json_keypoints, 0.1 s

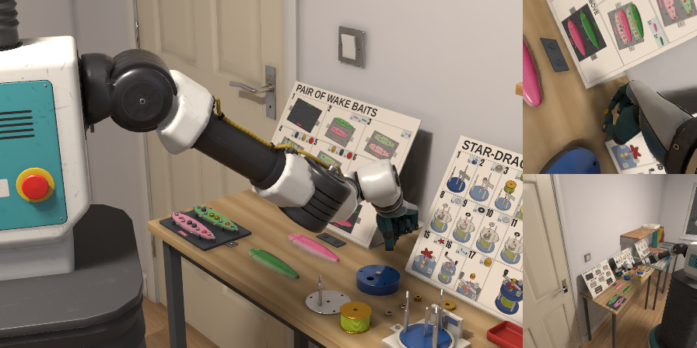R 349 -717 28, -8 -14 -99, 85 -53 0, 1, tips 18 34 106, 19 57 108, 6 44 68, -10 41 60, -21 40 55. Base. Camera -1116 -117 837, 91 -19 -38, -22 -98 -2
{"arm": {"points": [359.3, -700.4, 146.4, 340.4, -711.2, 28.0, 358.0, -722.3, 28.0], "thumb": [17.9, 34.4, 106.0], "index": [18.7, 56.7, 108.0], "middle": [6.3, 43.5, 67.6], "ring": [-9.7, 40.8, 60.2], "little": [-21.3, 39.9, 54.6]}, "base": [0.0, 0.0, 0.000]}

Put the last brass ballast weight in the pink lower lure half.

{"arm": {"points": [374.2, -675.8, 170.0, 358.1, -682.6, 50.9, 375.4, -693.7, 50.9], "thumb": [17.9, 37.4, 105.0], "index": [19.5, 53.8, 106.9], "middle": [6.3, 43.6, 67.7], "ring": [-9.9, 41.0, 60.1], "little": [-20.9, 39.8, 54.6]}, "base": [0.1, 0.0, 0.000]}
